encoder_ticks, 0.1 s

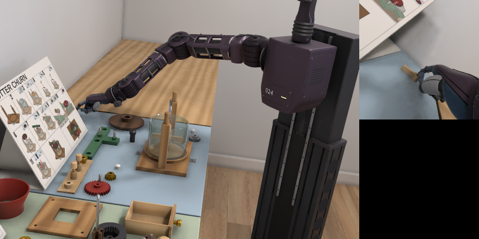R joints 73 73 -111 75 13 -38 109, 506 -575 12, 24 -25 -94, 67 -66 35, 0, tips 27 66 79, 24 89 103, 4 34 54, -8 32 49, -19 32 46. Torso joints 693. Base. Camera 1297 896 710, -60 -70 -38, -78 61 10
2882,2879,788,2901,2196,1620,3288,0,27,66,79,24,89,103,4,34,54,-8,32,49,-19,32,46,693,0,0,2048

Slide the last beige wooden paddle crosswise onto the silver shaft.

2910,2901,794,2929,2228,1607,3239,0,27,66,79,24,92,103,4,34,54,-8,32,50,-18,32,46,693,0,0,2048
